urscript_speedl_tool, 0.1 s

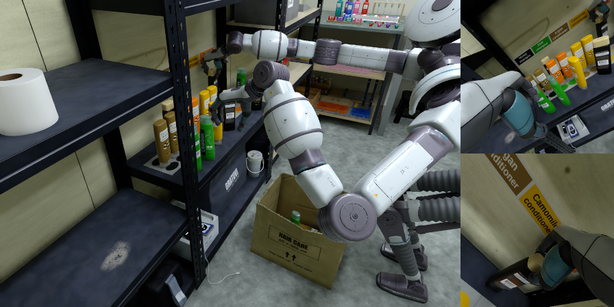R -105 544 1631, -6 92 39, -92 -21 34, 31, tips 22 28 153, 29 79 154, 6 80 154. L -2 495 938, -13 99 7, 87 15 -46, 60, tips 21 -17 153, 30 -98 154, 6 -98 154. Base. Camera 1339, 0 55 83, 100 0 0

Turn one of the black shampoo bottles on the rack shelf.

speedl(in_tool([0.040, -0.079, -0.053, -0.07, 0.13, -0.47]), a=5) # right
rq_move(220) # right
set_thumb([-0.010, -0.025, 0.012]) # right
set_index([0.002, 0.024, 0.010]) # right
set_middle([-0.006, 0.015, 0.003]) # right
speedl(in_tool([0.000, 0.000, 0.000, 0.00, 0.00, 0.00]), a=5) # left
rq_move(126) # left
set_thumb([0.000, 0.000, 0.000]) # left
set_index([0.000, 0.000, 0.000]) # left
set_middle([0.000, 0.000, 0.000]) # left
set_base([0.000, 0.000, 0.00])
